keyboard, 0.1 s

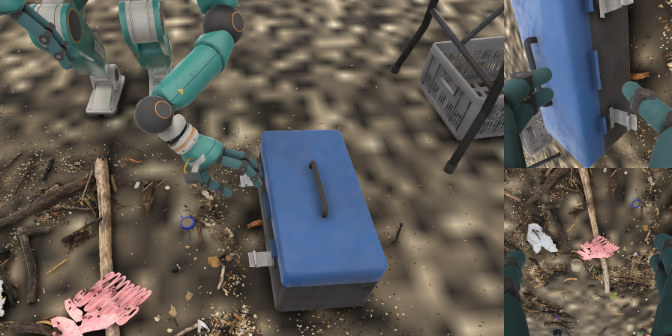R -391 402 602, 0 100 0, 100 0 9, 126, tips 0 -75 146, 12 74 147, -12 74 147. L -25 682 556, 68 73 -13, -72 69 11, 72, tips 0 45 145, 12 -44 147, -12 -44 147. Camera 908, 0 75 66, 100 0 0

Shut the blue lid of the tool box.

L> r1
